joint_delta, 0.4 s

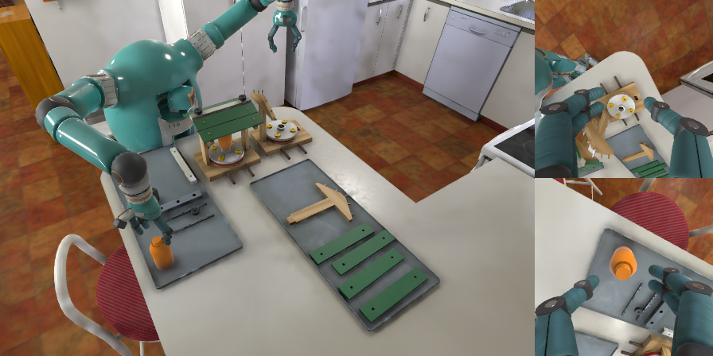R joints 113 71 -109 59 -63 85 -4, 563 -436 144, 0 0 -100, -98 -17 0, 68, tips 0 -43 145, 12 42 146, -12 42 147. L joints 137 101 -93 103 -62 113 70, 344 400 316, 0 1 -100, 80 61 0, 55, tips 0 37 145, 12 -35 147, -12 -36 147. Torso joints 471. Base. Camera 1149 -666 874, -47 55 -69, 77 64 0

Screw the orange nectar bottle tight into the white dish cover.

R458497499521490450511501t500500500i500500500m500500500 L500500500500500500500501t500500501i500500500m500499500 B500500500
